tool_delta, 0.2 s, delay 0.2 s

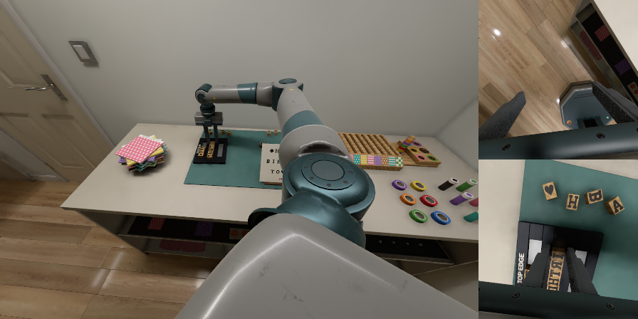R -144 556 676, 0 100 0, 100 0 -2, 32. L -555 327 39, 0 100 0, 57 0 82, 128. Base. Head -55 46. Camera 590, 0 72 70, 100 0 0

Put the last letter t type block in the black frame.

R499527469500500506500 L500500500500500500500 B500500500
